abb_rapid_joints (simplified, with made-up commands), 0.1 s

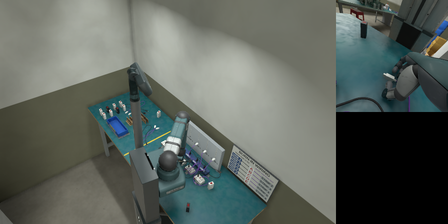R joints -50 76 108 38 -148, 221 141 6, 14 -33 -93, -91 -41 0, 17, tips 17 24 106, 17 70 108, 6 43 75. Torso joints 819. Base. Camera -309 -792 1617, 32 69 -65, 91 -41 1
MoveAbsJ [-49.6,75.6,108.1,38.3,-147.7], v10, fine, tool0;
g_MoveTo 17.4;
Set_thumb [17.0,24.0,106.3];
Set_index [17.3,69.7,108.0];
Set_middle [6.2,43.0,74.7];
Set_torso [818.8];
Set_base [0.0,0.0,0.0];

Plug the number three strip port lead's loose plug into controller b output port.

MoveAbsJ [-49.6,77.0,107.1,37.8,-147.7], v60, fine, tool0;
g_MoveTo 17.9;
Set_thumb [16.9,24.2,106.3];
Set_index [17.3,68.9,108.0];
Set_middle [6.2,43.0,74.8];
Set_base [0.1,0.0,0.0];
